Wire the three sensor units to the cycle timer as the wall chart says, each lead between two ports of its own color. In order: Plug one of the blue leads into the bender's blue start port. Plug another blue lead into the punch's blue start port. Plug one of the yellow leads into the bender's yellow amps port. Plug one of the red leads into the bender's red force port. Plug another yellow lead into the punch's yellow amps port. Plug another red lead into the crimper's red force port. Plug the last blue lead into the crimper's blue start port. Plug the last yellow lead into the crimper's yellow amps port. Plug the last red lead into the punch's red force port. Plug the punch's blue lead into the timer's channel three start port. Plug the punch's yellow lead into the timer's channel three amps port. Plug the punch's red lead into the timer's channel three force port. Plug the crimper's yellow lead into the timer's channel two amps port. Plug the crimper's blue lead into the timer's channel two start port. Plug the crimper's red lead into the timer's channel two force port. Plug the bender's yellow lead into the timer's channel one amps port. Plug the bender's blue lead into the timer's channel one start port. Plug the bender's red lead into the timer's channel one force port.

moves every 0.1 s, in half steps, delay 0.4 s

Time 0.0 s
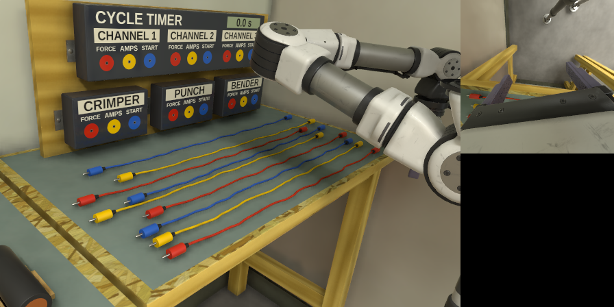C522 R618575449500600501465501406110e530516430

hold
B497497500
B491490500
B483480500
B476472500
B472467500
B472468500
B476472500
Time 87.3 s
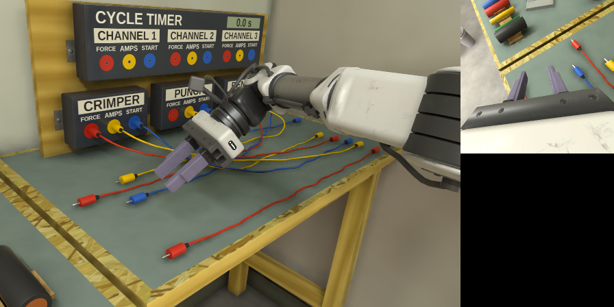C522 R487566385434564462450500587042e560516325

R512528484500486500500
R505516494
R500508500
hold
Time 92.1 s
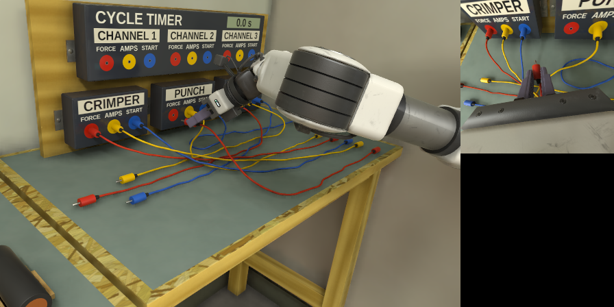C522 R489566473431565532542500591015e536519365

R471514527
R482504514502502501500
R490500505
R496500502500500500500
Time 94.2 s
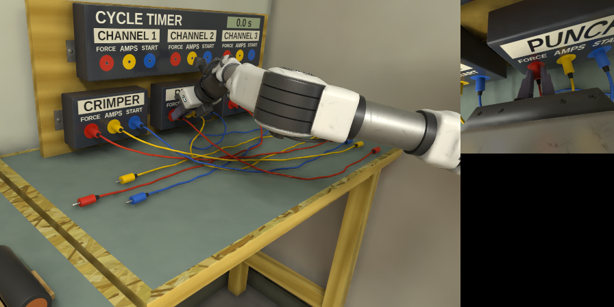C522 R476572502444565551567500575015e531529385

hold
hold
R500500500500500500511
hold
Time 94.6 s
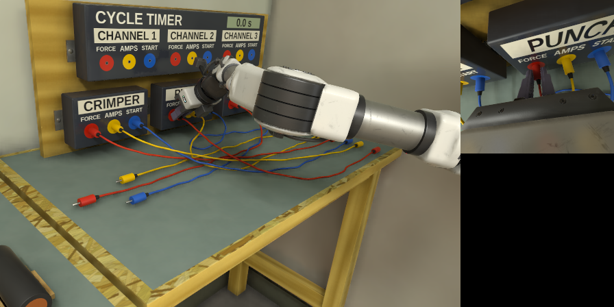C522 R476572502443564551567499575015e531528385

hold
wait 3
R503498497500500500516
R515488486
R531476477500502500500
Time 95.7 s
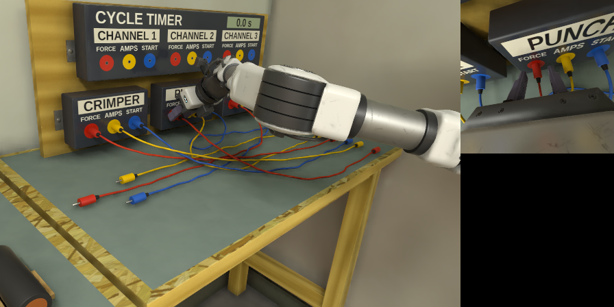C522 R478571501443564551567499575042e531527383

R571500568500536500500
R568500568500536500500
R568500565501538498500
R569500563501538498500e498502536
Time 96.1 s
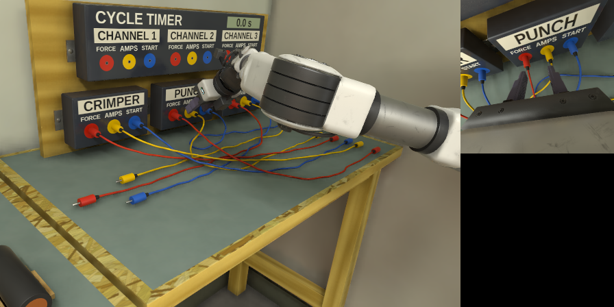C522 R491564499449564557575500566042e532523376

R571500565500538500500e499504544
R571498565500538500500
R569500563500538500500
R568500562500536500500
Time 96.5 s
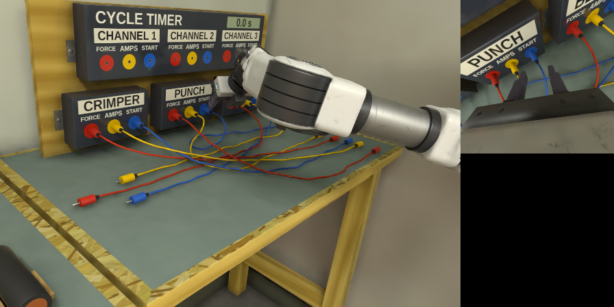C522 R507564513467564569590500544042e531525383

R571500562500536500500
R571500562498536499500
R571500562500538500500
R572502560500538500500
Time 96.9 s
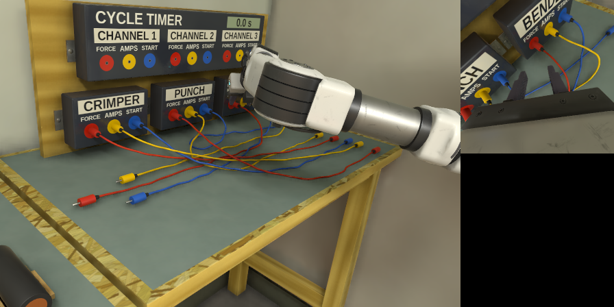C522 R522564527487564576599500517042e531527393

R571502559500536500500
R569502558500536500500
R569504558500538500500
R569506555500538500500
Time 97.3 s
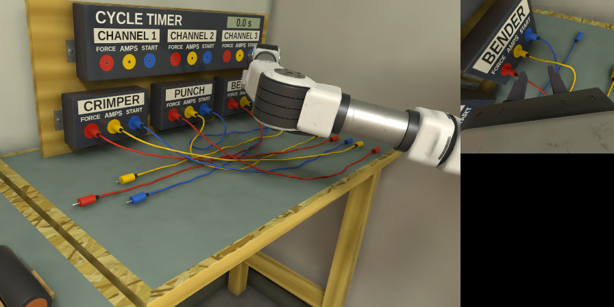C522 R537564541508564576599500489042e532533406

R569512552500536500500
R567518551500536500500
R564528545500536500500
R559540539500534500500
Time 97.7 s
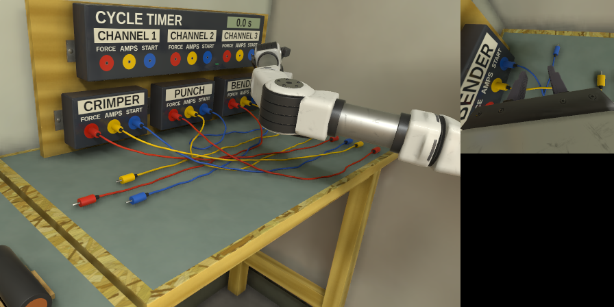C522 R552564553529564571593500462042e537540423

R544540528502526501500
R530534518502518501500
R512520508500510500500
R503512503
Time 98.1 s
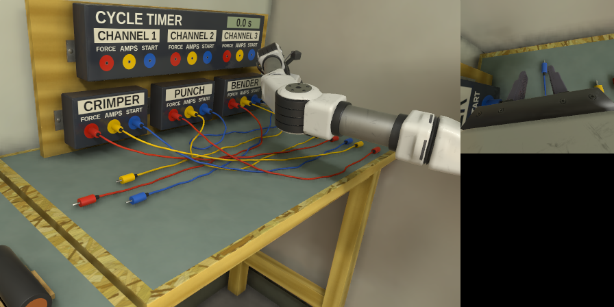C522 R566568564548564560579499438042e547545440

R500506500
hold
hold
R500516500502498501486
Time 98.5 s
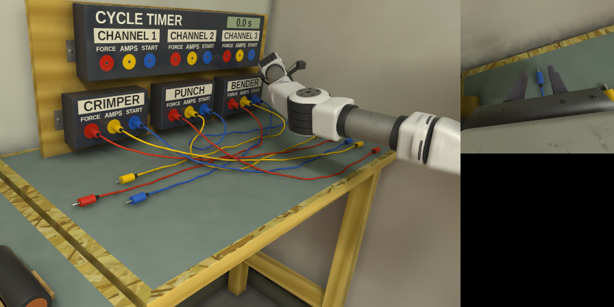C522 R573575569556564553569500427042e554548449

R500530500
R500536500
R500532500
R500530500499500502500
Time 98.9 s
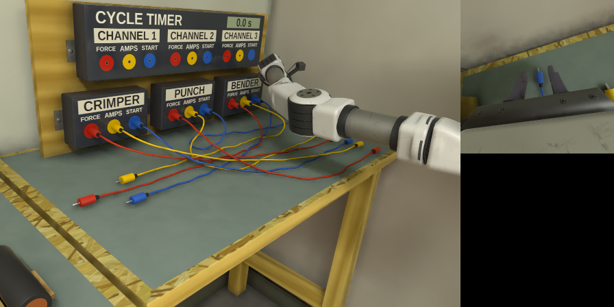C522 R573576569556564552569500427042e555549449

R500524500
hold
R500504500
R500500500500500500472
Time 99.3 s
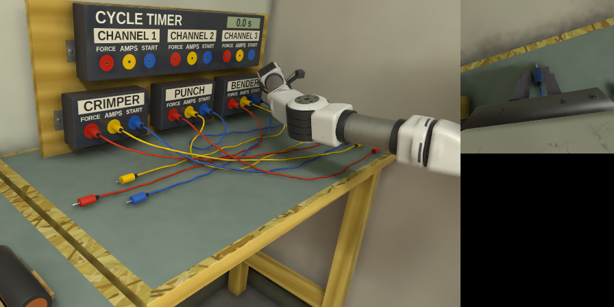C522 R573583569555564553569500428028e554552449

hold
hold
hold
hold
hold
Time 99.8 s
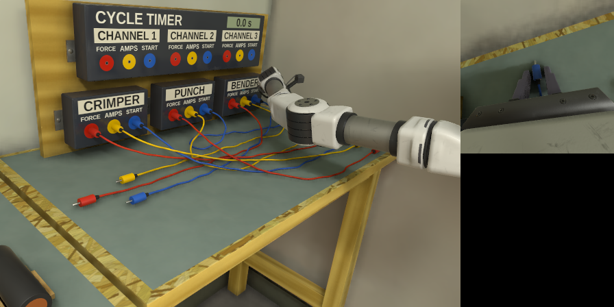C522 R573586569555565553569501428028e554554449

R500498500
R500478500500496500500
R498454499500490500500
R498438496500480500500
R500434494501468498500
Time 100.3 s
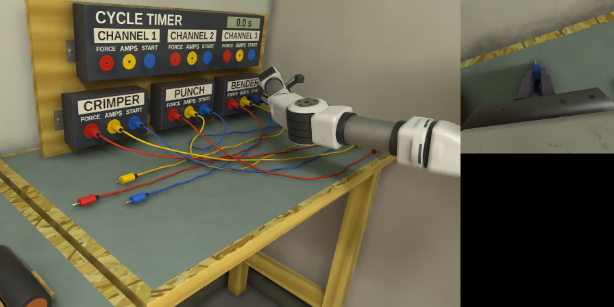C522 R573586569555565553569500428015e554554449

R498434493503462500500
R498438493502462501500
R498438493500462500500
R497438492501462498500
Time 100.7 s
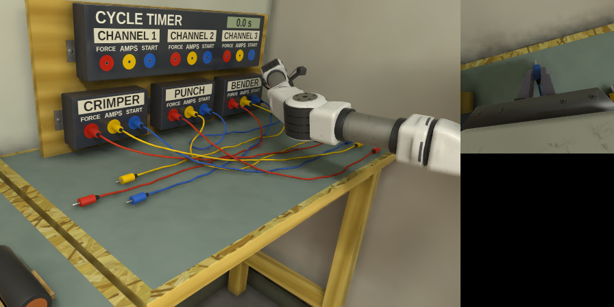C522 R573578568550565557575500433015e551549446

R494440489501462498500
R489442488500462500500
R482444487500462500500
R478446486500462500500
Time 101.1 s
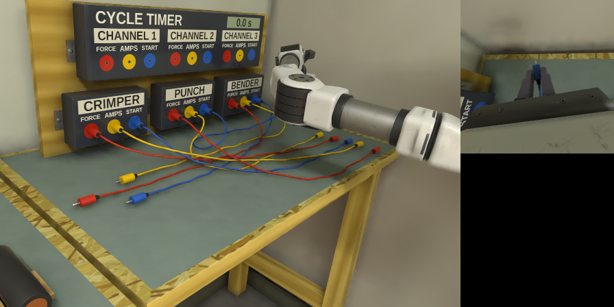C522 R573564567532565569590501457015e545537437

R475450483500462500500
R470452482500462500500e509454487
R465456482501462498500e501484493
R459460480501462498500e497500497
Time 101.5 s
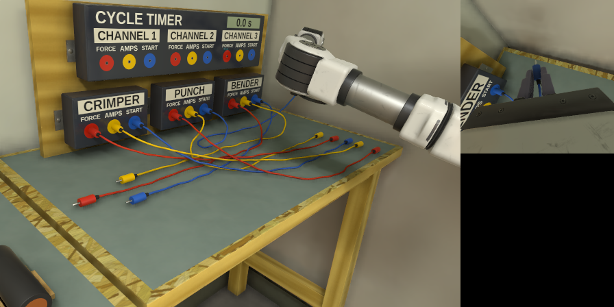C522 R571552564512564576599501484015e544521432

R453464478500460500500e500500497
R450464475500460500500e502500501
R447466475500462500500e504490501
R445470475500462500500e503494503
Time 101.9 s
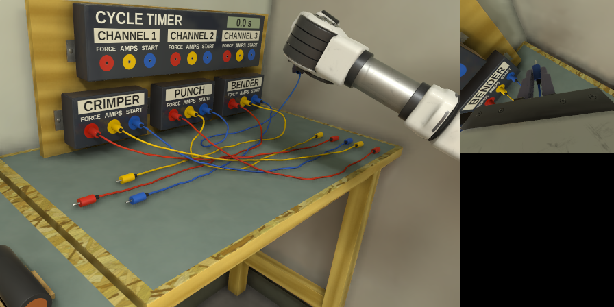C522 R565542560491564576599501512015e546511429

R446474479499462502500e505504512
R449482485499462502500
R452498498500462500500
R454510510502464501500
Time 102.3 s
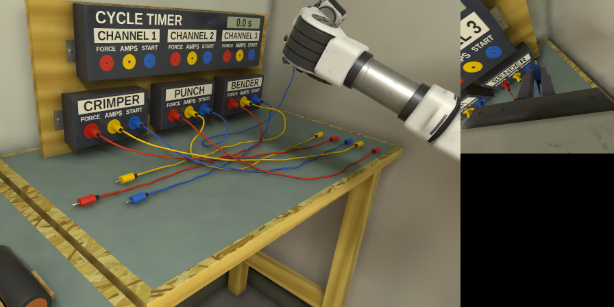C522 R554534555469564571592500540015e546511429

R459516520500472503500
R466514524499482502500
R477508517500492500500
R489502509
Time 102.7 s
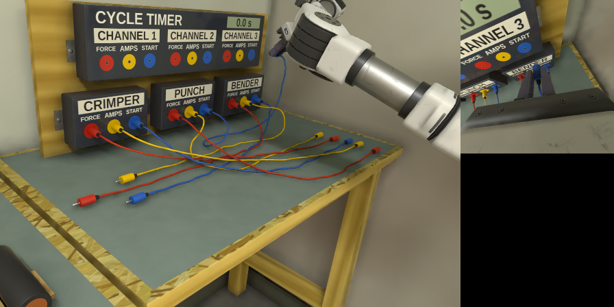C522 R543530552451564559577500564015e548510432

R495498503
hold
hold
hold
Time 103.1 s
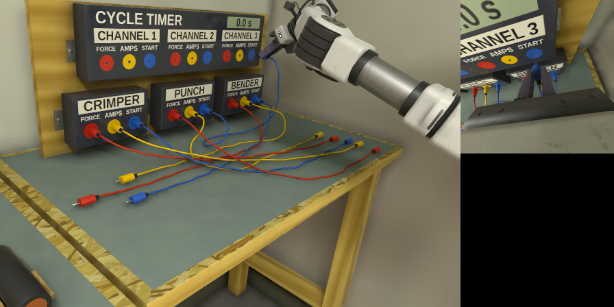C522 R536533556442564551566500575015e552511439

R497504503
R495506506
R492506509
R492504509
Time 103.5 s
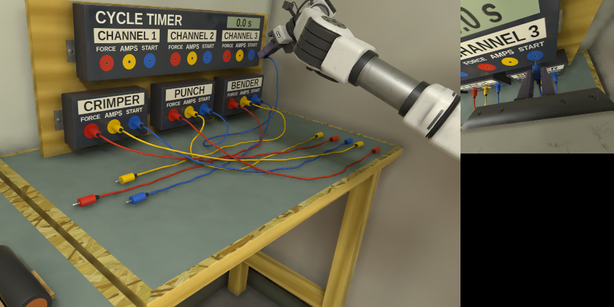C522 R535533557442564551567500575015e553512440

R489502509
R488500511
R483500514
R480500520502500501500
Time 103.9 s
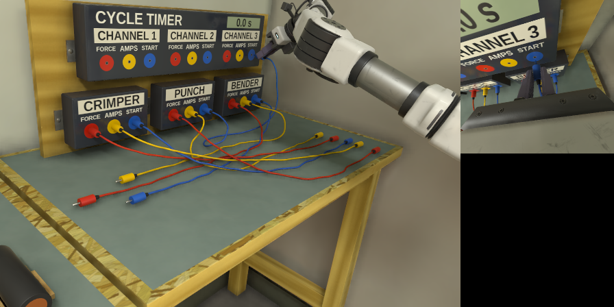C522 R534534558443564551567500575015e553512441

R480500520
R479500518503500503500
hold
hold
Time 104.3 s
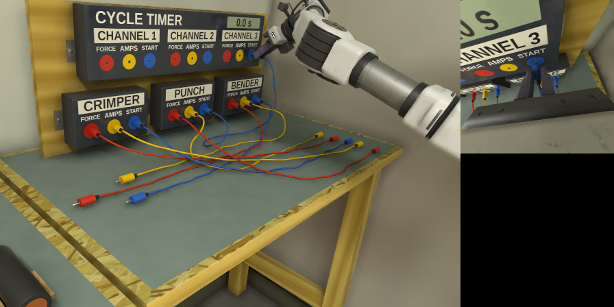C522 R531534560443564551566500575015e554513443

R492502506
R500502500503502503500
R501502498
R500502500500500500500
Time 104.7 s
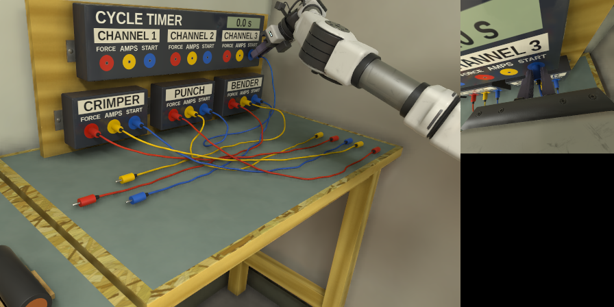C522 R530534562443565550566501575015e556514445

R500502500
hold
R500502500500500500511
hold
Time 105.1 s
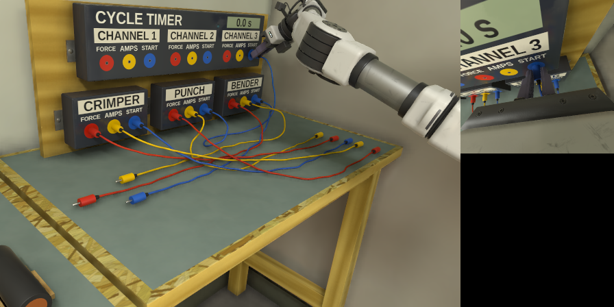C522 R530534561443564551567500574015e555514443

hold
hold
hold
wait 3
R503498497500500500516
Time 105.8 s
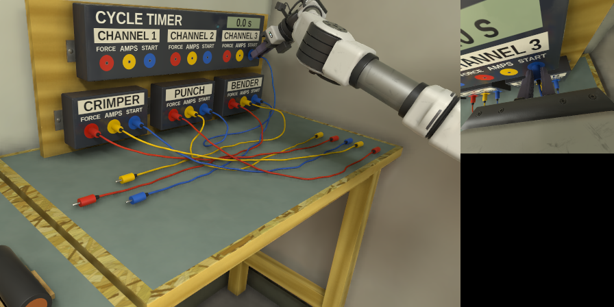C522 R530534561442564551567500575015e555514443

R515486486
R531474474
R554468460500508500500
R572472451498516499500e473486455
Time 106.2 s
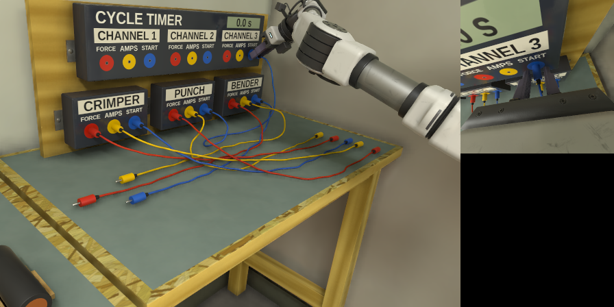C522 R530534561442564551567500575033e555514443

R574484455498526499500e464512456
R570498463500534497500
R567508469500538497500
R568508471500538500500
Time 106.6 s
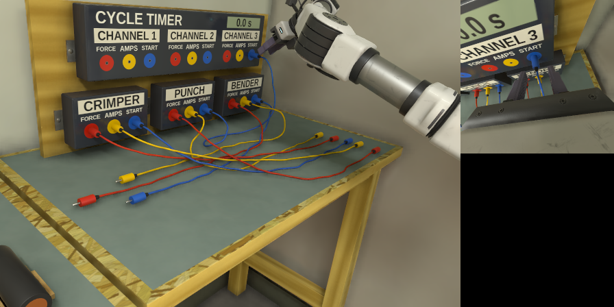C522 R539529555444564553569501572042e553510439

R568510471500538500500
R565514472498540499500
R558518473500540497500
R554522475500538497500
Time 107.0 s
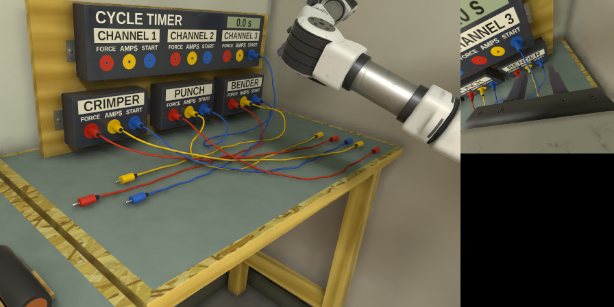C522 R554529546459564565585500553042e545512429

R551528478498538499500
R547532480500538500500
R540540482500538500500
R534546485498538499500
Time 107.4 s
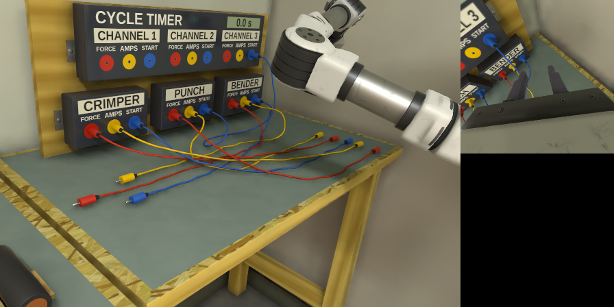C522 R567532540479564574596500527042e540517420

R529552488498538499500
R525556490500538497500
R521560492500538497500
R517564493500538500500
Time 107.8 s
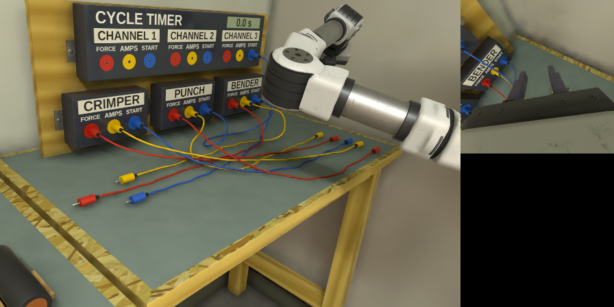C522 R576539536501564577600501499042e536525415

R514570493500538500500
R511572494500538500500
R511572494500538500500
R511570494500538500500
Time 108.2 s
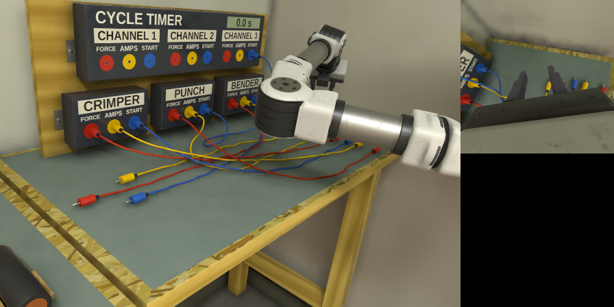C522 R581551534523564573596500471042e533538412

R508562494500532500500
R507548495499522502500
R504532498499512502500
R501516498
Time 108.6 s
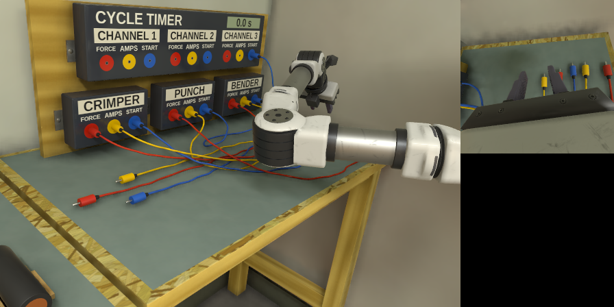C522 R584567533542564564584500445042e534551412

R498506499
hold
hold
R499516502500500500486
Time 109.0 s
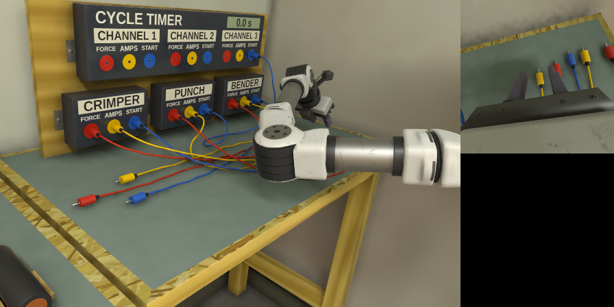C522 R585576532551564557575500434042e535560413

R499532502e506524500
R500538500
R500534500
R500528500
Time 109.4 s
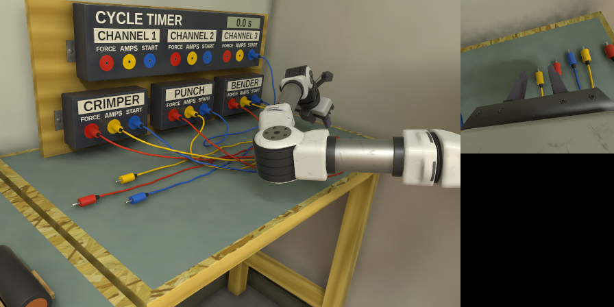C522 R585576532551564558575500434042e535560413

R500524500
R501514498
hold
hold
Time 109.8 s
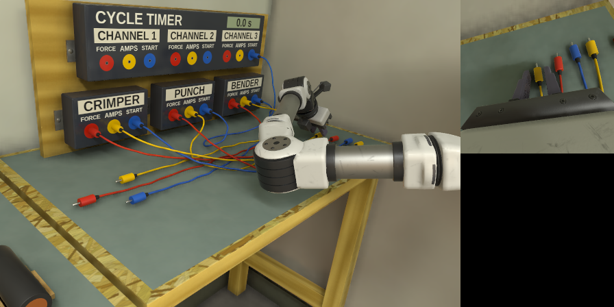C522 R584584532551564558575500434028e536565412

R500502500498502499471
hold
hold
R500502500499500502500
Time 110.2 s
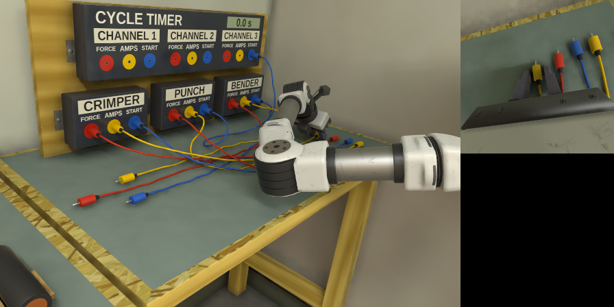C522 R584586532550564558575500434029e537566412

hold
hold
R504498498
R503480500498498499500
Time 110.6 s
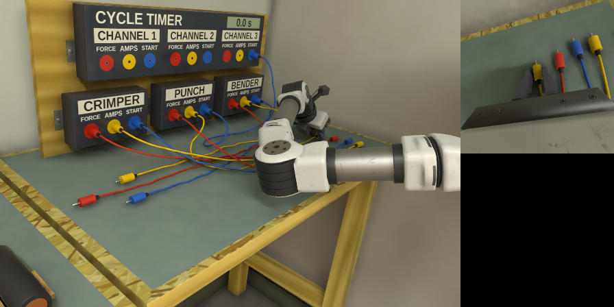C522 R584586532551564558575500434016e537567412

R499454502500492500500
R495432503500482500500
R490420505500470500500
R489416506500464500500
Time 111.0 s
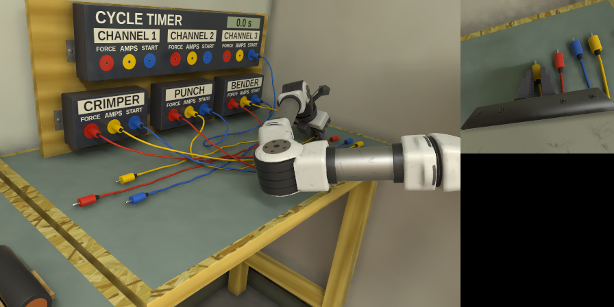C522 R584586532551564557575500434015e537566412

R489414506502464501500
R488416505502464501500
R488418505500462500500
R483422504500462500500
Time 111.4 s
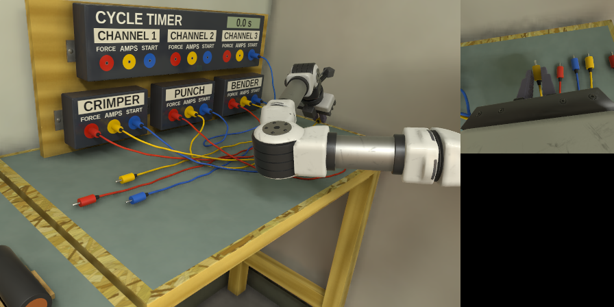C522 R583571533541564565585500447016e534557412

R480426504500464500500
R475432505501464498500
R468438506500462500500
R459444507500462500500
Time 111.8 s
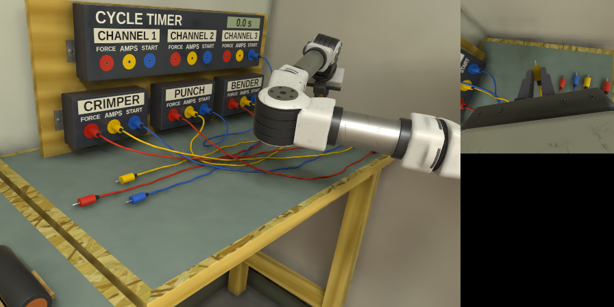C522 R581553534521564573596500472015e533541411

R454452507500464500500
R447462506500464500500
R438468507502462501500
R430478508500462503500
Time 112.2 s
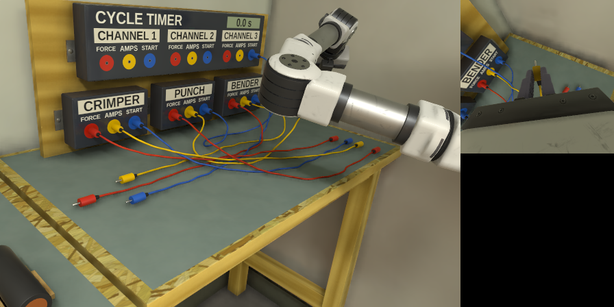C522 R575539535501564577600500499015e534528413

R424486508499464502500
R416490508500464500500
R413494509500462500500
R413498509500462500500
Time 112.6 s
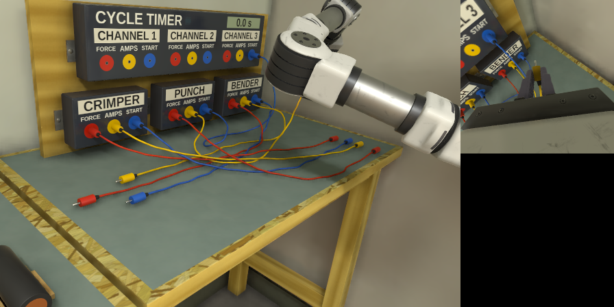C522 R563531536480564574596500526015e537518414

R417500513500464503500
R425512519500464503500
R435522526500466503500
R449522527500474500500
